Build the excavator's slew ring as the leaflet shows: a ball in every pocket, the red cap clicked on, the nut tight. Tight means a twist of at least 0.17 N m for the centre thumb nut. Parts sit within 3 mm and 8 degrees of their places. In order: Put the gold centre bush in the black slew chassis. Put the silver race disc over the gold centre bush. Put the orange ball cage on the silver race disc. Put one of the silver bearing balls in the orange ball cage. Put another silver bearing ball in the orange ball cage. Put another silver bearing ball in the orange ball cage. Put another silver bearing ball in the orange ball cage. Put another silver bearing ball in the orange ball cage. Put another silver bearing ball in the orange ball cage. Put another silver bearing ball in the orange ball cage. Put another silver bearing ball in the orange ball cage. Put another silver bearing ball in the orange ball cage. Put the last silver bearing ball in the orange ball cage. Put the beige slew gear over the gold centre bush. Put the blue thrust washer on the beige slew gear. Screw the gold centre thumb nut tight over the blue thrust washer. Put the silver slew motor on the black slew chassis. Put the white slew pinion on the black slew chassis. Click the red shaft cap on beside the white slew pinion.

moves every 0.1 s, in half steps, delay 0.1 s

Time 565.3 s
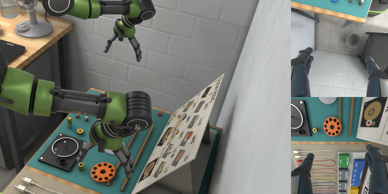C539 R490680395500600499597500476126t500425646i512574647m488574647e425597379 L494680546500600500403500523126t500575645i512426647m488426647e435606503

R496498498 L496498498
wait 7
L499496498
Lt500499500i500501500m500501500
R502496493501498494500 L506500488502500496500t500491500i500509500m500509500
R511494489501496489500 L519504472504498492500t500488500i500512500m500512500
R523488477501494479500 L541510445508496484500t500489500i500511500m500511500
R535480467503490468500 L563514421511494479500t500489500i500511500m500511500
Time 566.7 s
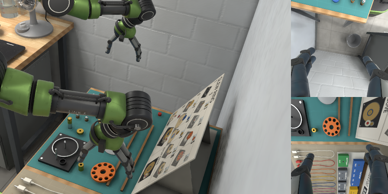C539 R491679394502600500597498477126t500425646i512574647m488574647e424598378 L495680545501600501403501523116t500568646i512434647m488434647e435606502

R542472460502488460500 L575516401512494473500t500489500i500511500m500511500
R543466454500486457500 L578516389512492470500t500489500i500511500m500511500
R537458456500484457500 L576512383508490468500t500489500i500511500m500511500
R532452460497482457500 L571510379505488468500t500489500i500511500m500511500
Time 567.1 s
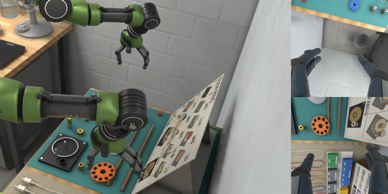C539 R498676388521598502596480483126t500425646i512574647m488574647e418605375 L507683531514599507403512520090t500554646i512447647m488447647e436608495

R525444463495482458500 L564508377503486468500t500489500i500511500m500511500
R519438465492482458500 L557506375501484469500t500489500i500511500m500511500
R511436469492482461500 L550504369498482468500t500488500i500512500m500512500
R505436474492484463500 L544502367497480470500t500488500i500512500m500512500
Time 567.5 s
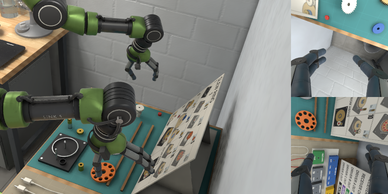C539 R504667382543590503590457493126t500425646i512574647m488574647e409611373 L519685511530595512405529513064t500541646i512460647m488460647e435610486

R500442480493486468500 L536502363495478471500t500488500i500512500m500512500
R496452485493488475500 L529500361491476472500t500487500i500513500m500513500
R495466491496492482500 L517502360488474474500t500497499i500502499m500502499
L506504358486472475500t500494498i500505499m500505499
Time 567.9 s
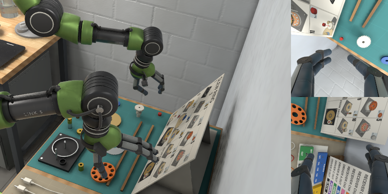C539 R505658379559581504581441503126t500425646i512574647m488574647e400616372 L526685489544589515410544501036t500527646i512474647m488474647e432613478

R496492498499498496500 L497504360483470478500t500498500i500501500m500501500
L486506359480466480500t500495499i500505499m500505499
L476506364476464483500t500494499i500505499m500505499
L464508369475462487500t500500501i500501500m500501500
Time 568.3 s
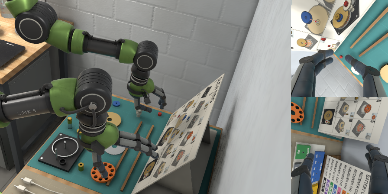C539 R505655378562578504578438505126t500425646i512574647m488574647e398617371 L527686467552584516418554482027t500522645i512477646m488477646e428615471

L454510379474460490500t500498500i500502500m500502500
L447512389474460495500t500501501i500501501m500501501
L440514400473458498500t500497499i500501500m500501500
L436516411472458504500t500501500i500499500m500499500
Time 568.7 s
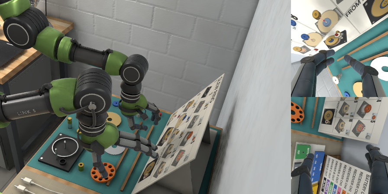C539 R505655378562578504578438505126t500425646i512574647m488574647e398617371 L521688446554583517428555457022t500519645i512480646m488480646e421618466

L433518420474458505500i500501500m500501500
L430518430473460508500
L428520437475460510500
L426520444475460514500
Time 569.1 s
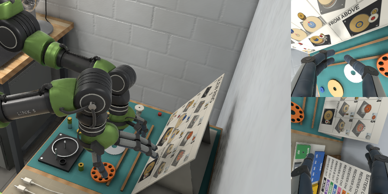C539 R505655378562578504578438505126t500425646i512574647m488574647e398617371 L511691432548586517441546434022t500520645i512481646m488481646e415620465

L425520452477460516500
L425520459478460517500
L426520464478460517500i500499500m500499500
L424520468479460519500
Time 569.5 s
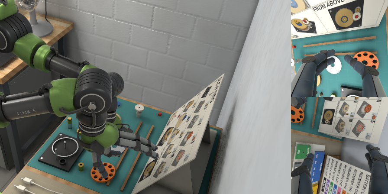C539 R505655378562578504578438505126t500425646i512574647m488574647e398617371 L499695424537592515455532417021t500520645i512482646m488482646e409622465

L425518472479460522500
L425518475480460523500
L427516478481462525500
L428516483481462525500
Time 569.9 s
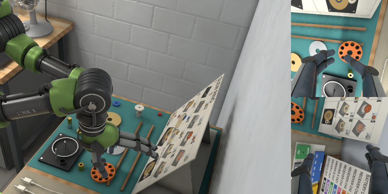C539 R505655378562578504578438505126t500425646i512574647m488574647e399617371 L487698418523597511472517405022t500520645i512481646m488481646e403623467

L432512484483464524500
L436512489484466522500
L447508491488470520500
L457506493489476516500
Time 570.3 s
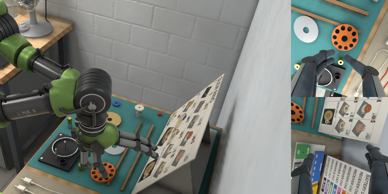C539 R505655378562578504578438505126t500425646i512574647m488574647e399617371 L475701415508600505491505401022t500520645i512481646m488481646e397625469

L471504495493484511500
hold
hold
hold
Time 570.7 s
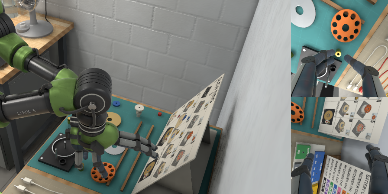C539 R505655378562578504578438505126t500425646i512574647m488574647e399617371 L469702414500600500502500400022t500520645i512481646m488481646e394625471

hold
hold
hold
L496498501
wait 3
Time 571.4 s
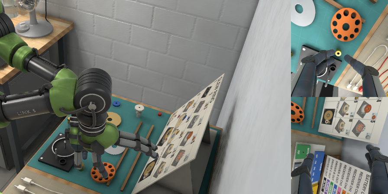C539 R505655378562578504578438505126t500425646i512574647m488574647e399617371 L469702414500600500502500400022t500520645i512481646m488481646e394625471

hold
L498508501
L497518502
L497528502
L497532502
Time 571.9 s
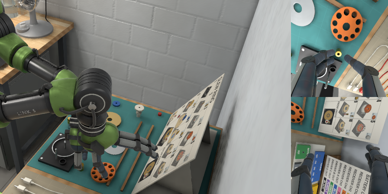C539 R505655378562578504578438505126t500425646i512574647m488574647e399617371 L469703415500600500502500400022t500520645i512481646m488481646e394625471

L498528501
L498522501
hold
L497506500
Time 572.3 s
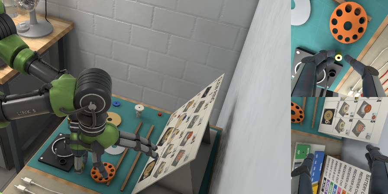C539 R505655378562578504578438505126t500425646i512574647m488574647e399617371 L469708415500600500502500400022t500520645i512481646m488481646e395625470

hold
Lt500497500i500504500m500504500
Lt500496500
Li500504500m500504500
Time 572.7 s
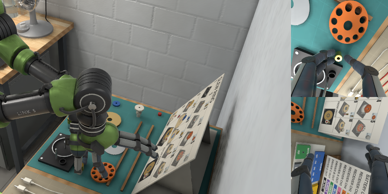C539 R505655378562578504578438505126t500425646i512574647m488574647e399617371 L469708415500600500502500400020t500519645i512482646m488482646e396625470

Lt500496500i500504500m500504500
Lt500496500i500504500m500504500
Lt500496500i500505500m500504500
Lt500496500i500500501m500505500
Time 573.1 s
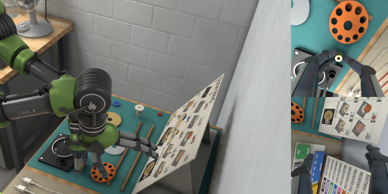C539 R505655378562578504578438505126t500425646i512574647m488574647e399617371 L469709415500600500502500400011t500514645i512486647m488487646e396625470

Lt500501500i500499500
Lm500505500
Lt500497499i500504498m500501499
Lt500493497i500507498m500502498
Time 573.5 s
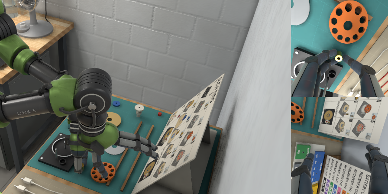C539 R505655378562578504578438505126t500425646i512574647m488574647e399617371 L469708415500600500502500400010t500515645i512486647m488490647e396625470

Lt500495498i500504499m500500499
Li500504499m500502499
Lt500496499
L498498501
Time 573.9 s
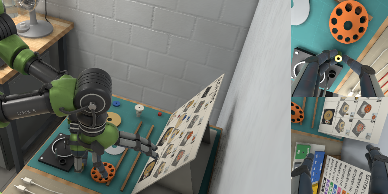C539 R505655378562578504578438505126t500425646i512574647m488574647e399617371 L469709415500600500502500400008t500513645i512487647m488489646e396625470

L498490501
L498478501
L498454501
L495434504
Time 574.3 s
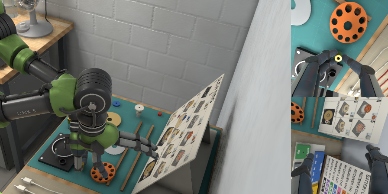C539 R505655378562578504578438505126t500425646i512574647m488574647e399617371 L469707415500600500502500400008t500513645i512487647m488489646e395625470

L484420518
L467420536
L444444561i500505498m500503499
L432470578t500495498
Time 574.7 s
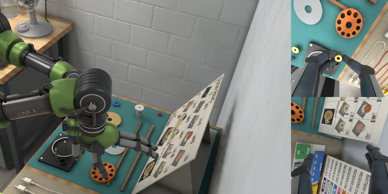C539 R505655378562578505578438505126t500425646i512574647m488574647e399617371 L466695418500600500502500400008t500513645i512487647m488489646e390626473

L427494582i500506498m500504499
L435504573t500494498
L452512552
L470516533t500495499m500503499
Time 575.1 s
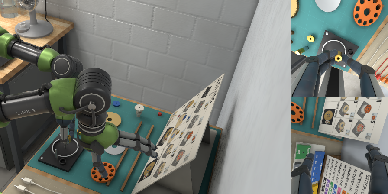C539 R504655378562578504578438505126t500425646i512574647m488574647e399617371 L455693431500600500502500400007t500513645i512487647m488490646e376625479

R499498498 Lt500496499
hold
R497498500
L497500500
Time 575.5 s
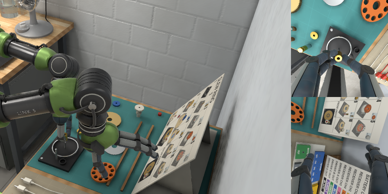C539 R505655378562578504578438505126t500425646i512574647m488574647e399617371 L453695434500600500502500400007t500513645i512487647m488490646e372625481

Li500504499
hold
L497500500t500496499
L497504500503500500500i500505498
L499506498504500499500
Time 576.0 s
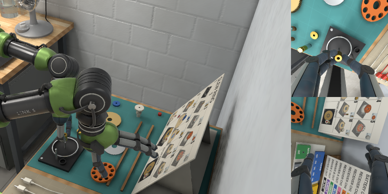C539 R504655378562578504578438505126t500425646i512574647m488574647e399617371 L453695434500600500502500400008t500513645i512487647m488490646e372625481

L499506498
L499506498
L497504500
hold
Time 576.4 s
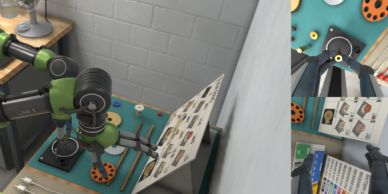C539 R505655378562578504578438505126t500425646i512574647m488574647e399617371 L453696433500600502502502400008t500513646i512487647m488490646e373625481

L497502500
hold
hold
L498502501
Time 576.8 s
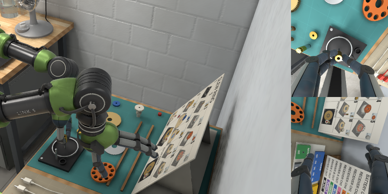C539 R505655378562578504578438505126t500425646i512574647m488574647e399617371 L453697433500600502502502400008t500513646i512487647m488490646e373625481

L498506501
L498510501
L497512500
L497514500
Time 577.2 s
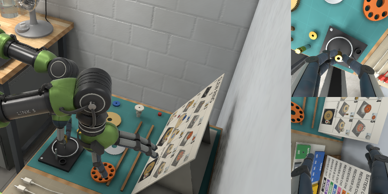C539 R505655378562578504578438505126t500425646i512574647m488574647e399617371 L453698434500600502502502400008t500513646i512487647m488490646e373625481

L497512500
L497512500
L497512500
L497512500
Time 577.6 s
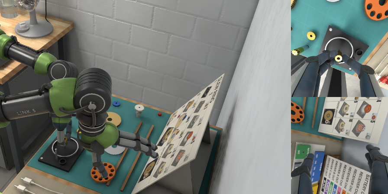C539 R505655378562578504578438505126t500425646i512574647m488574647e399617371 L453700434500600502502502400008t500513646i512487647m488490646e373625481

L497512500
L497512500
L497514500
L497514500
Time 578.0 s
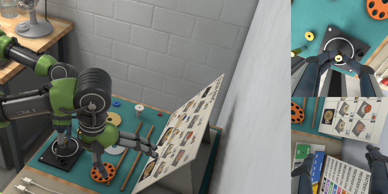C539 R505655378562578504578438505126t500425646i512574647m488574647e399617371 L453702433500600502502502400008t500513646i512487647m488490646e374625480

L498512501
L498512501
L498512501
L497510500
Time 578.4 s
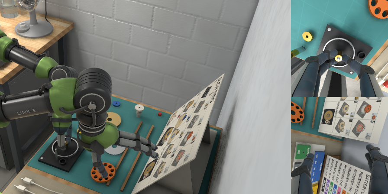C539 R505655378562578504578438505126t500425646i512574647m488574647e399617371 L453705434500600502502502400008t500513646i512487647m488490646e374625480

hold
hold
hold
Lt500498499i500502499m500501499
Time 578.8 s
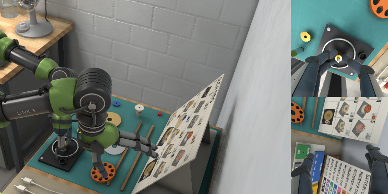C539 R505655378562578504578438505126t500425646i512574647m488574647e399617371 L453706434500600502502502400007t500513646i512487647m488490646e375625480

Lt500499500i500501500m500500501
Lt500502500i500499500m500498500
Lt500503500i500497500m500497500
Lt500504500i500496500m500496500
Lt500504500i500496500m500496500
Lm500496500
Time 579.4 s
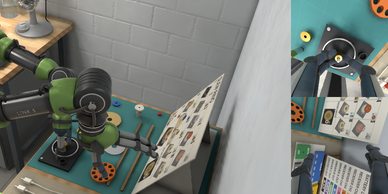C539 R505655378562578504578438505126t500425646i512574647m488574647e399617371 L452706434500600502502502400014t500517646i512484647m488486647e375625480

Li500499500
Lm500498500
hold
L500492500t500508500i500493500m500491500
L504480502t500516500i500484500m500483500
L524470504t500523500i500477500m500476500
